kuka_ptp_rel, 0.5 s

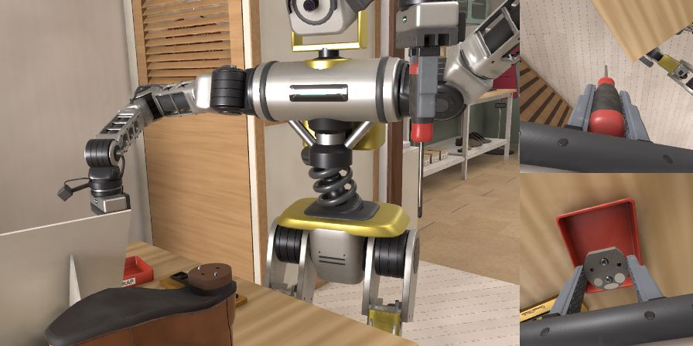R joints 104 110 -126 125 -107 75 -130, 238 -439 83, 0 0 -100, -52 -85 0, 51. L joints 149 45 -127 102 -51 93 157, 390 232 406, 0 0 -100, -93 -38 0, 29. Torso joints 431. Base. Camera 1068 325 470, -88 -42 -21, -42 91 -4

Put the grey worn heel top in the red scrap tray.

R: PTP_REL {A1 -12.56, A2 -8.61, A3 -1.67, A4 -5.24, A5 -2.61, A6 -15.13, A7 5.09}
R: GRIP(43.5)
L: PTP_REL {A1 0.09, A2 -0.04, A3 0.05, A4 -0.13, A5 0.09, A6 0.15, A7 -0.04}
L: GRIP(0.2)
SET_torso({t1 -1.1})
